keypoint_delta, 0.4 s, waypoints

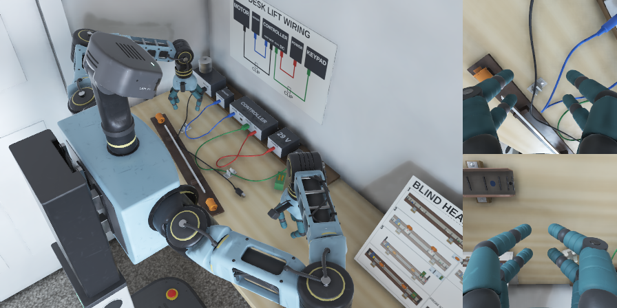R 159 948 659, 0 100 0, -60 0 80, 20, tips 19 -18 131, 19 18 131, -19 18 131, -19 -18 131. L -164 1055 1270, 1 100 1, 100 0 -10, 64, tips 19 40 132, 19 -40 131, -19 -40 131, -19 40 132. Base. Camera 1142, 0 72 69, 100 0 0

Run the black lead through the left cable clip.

R500500500503500497497500504i500500500m500499500r500500500 L481506479494499549506499448t500500500i500500500m500499499r500500500 B500500500
